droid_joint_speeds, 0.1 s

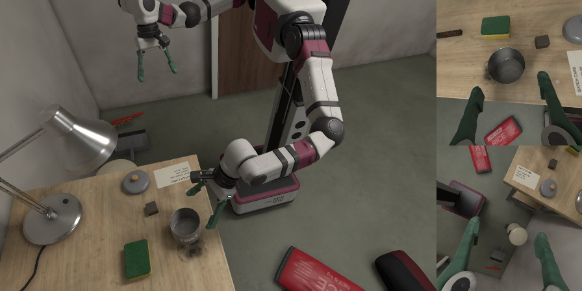R joints 79 -4 50 -149 114 -65, 509 86 1136, -1 29 -96, 98 20 5, 100. L joints 6 69 79 -115 57 8, 470 515 977, 55 14 -82, 26 -97 1, 100. Torso joints 817. Camera 523 856 1690, -18 -60 -78, -96 27 1

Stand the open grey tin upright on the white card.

[0.03, 0.01, -0.10, 0.00, -0.05, -0.03, 0.00, 0.41, -0.55, -0.57, -0.43, 0.01, -0.44, 0.00, -0.001]
